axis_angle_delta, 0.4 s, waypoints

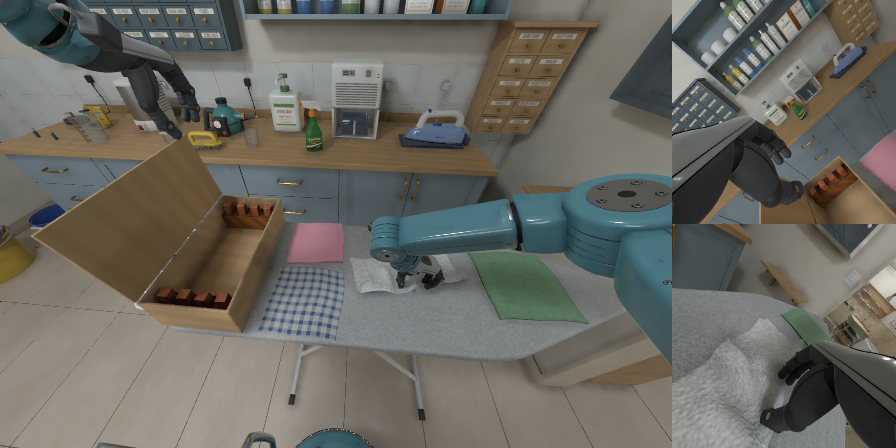R 475 -159 895, 0 0 -100, 23 -97 0, 49, tips 16 15 125, 21 79 126, 4 79 125. L 502 302 1267, 20 -1 -98, -98 -1 -20, 36, tips 15 -21 124, 21 -72 126, 4 -72 125. Base. Head 6 43. Camera 140 9 1398, 73 7 -68, 10 -99 0

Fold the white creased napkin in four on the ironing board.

right position: -0.3 0.0 0.1; rotation: 0.65 0.25 0.72 5.3; gripper: 5.1; thumb: -0.2 -0.1 -0.1; index: 0.0 0.1 -0.1
left position: 0.0 0.0 0.0; gripper: 3.6; thumb: 0.1 -0.1 0.0; index: 0.0 0.0 0.0; middle: 0.0 0.0 0.0
